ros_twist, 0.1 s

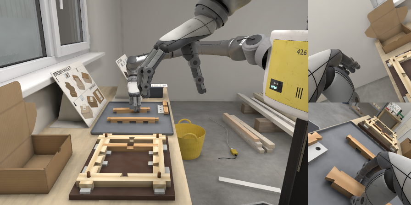R 575 -548 27, 0 0 -100, 12 99 0, 26, tips 15 30 134, 26 72 135, 7 72 135, -11 46 60. L 603 202 331, 0 0 -100, -100 0 0, 104, tips 9 10 133, 25 -112 135, 6 -113 135, -11 -113 131. Base. Camera 743 645 448, -21 -93 -31, -98 22 1

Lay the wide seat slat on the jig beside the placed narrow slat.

right_twist: {linear: {x: 0.002, y: -0.001, z: 0.031}, angular: {x: 0.00, y: 0.00, z: 0.00}}
right_gripper: {position: 0.011}
right_thumb: {thumb_x: 0.000, thumb_y: 0.000, thumb_z: 0.000}
right_index: {index_x: 0.000, index_y: 0.000, index_z: 0.000}
right_middle: {middle_x: 0.000, middle_y: 0.000, middle_z: 0.000}
right_ring: {ring_x: 0.000, ring_y: 0.000, ring_z: 0.000}
left_twist: {linear: {x: 0.000, y: 0.000, z: 0.000}, angular: {x: 0.00, y: 0.00, z: 0.00}}
left_gripper: {position: 0.104}
left_thumb: {thumb_x: 0.000, thumb_y: 0.000, thumb_z: 0.000}
left_index: {index_x: 0.000, index_y: 0.000, index_z: 0.000}
left_middle: {middle_x: 0.000, middle_y: 0.000, middle_z: 0.000}
left_ring: {ring_x: 0.000, ring_y: 0.000, ring_z: 0.000}
cmd_vel: {linear: {x: 0.000, y: 0.000}, angular: {z: 0.00}}
